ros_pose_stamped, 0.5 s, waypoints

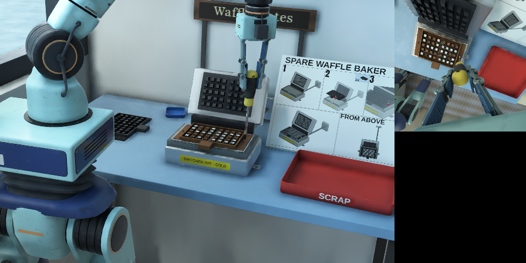R 438 -369 260, -1 1 -100, 50 -87 -1, 31. Base. Camera -1012 -571 713, 90 22 -39, 25 -97 4
pose: {position: {x: 0.4384, y: -0.3687, z: 0.2600}, orientation: {x: -0.966, y: -0.257, z: 0.003, w: 0.006}}
gripper: {position: 0.0307}
base: {forward: 0.0000, left: 0.0000, turn_left: 0.000}

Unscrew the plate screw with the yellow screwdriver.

pose: {position: {x: 0.4361, y: -0.3659, z: 0.2605}, orientation: {x: -0.955, y: 0.296, z: 0.005, w: 0.003}}
gripper: {position: 0.0212}
